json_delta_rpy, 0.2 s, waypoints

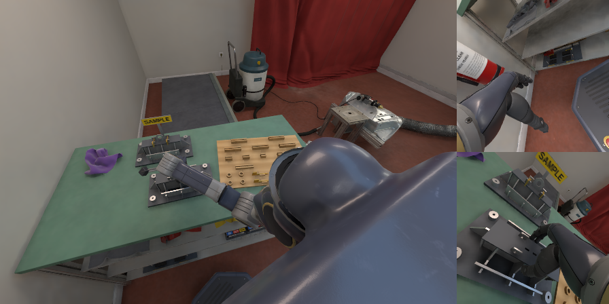R 574 -203 951, -1 -2 -100, 87 -50 0, 64, tips 15 7 124, 24 86 125, 7 86 126, -10 41 57, -22 42 51. L 91 271 616, 0 0 -100, -100 0 0, 96, tips 15 12 123, 21 -106 124, 4 -106 125, -13 -107 122, -28 -104 102. Base. Head -45 48. Camera 88 -55 1605, 48 -47 -74, -70 -71 0

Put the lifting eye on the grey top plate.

{"right": {"position": {"x": 0.4, "y": -0.5, "z": -0.8}, "grip": 0.72, "thumb": {"thumb_x": 0.0, "thumb_y": -2.9, "thumb_z": 0.0}, "index": {"index_x": 0.0, "index_y": 1.8, "index_z": 0.0}, "middle": {"middle_x": 0.0, "middle_y": 1.9, "middle_z": -0.1}, "ring": {"ring_x": 0.0, "ring_y": -0.7, "ring_z": 5.7}, "little": {"little_x": 0.0, "little_y": -2.0, "little_z": 4.0}}, "left": {"position": {"x": 0.3, "y": 0.1, "z": 0.0}}}
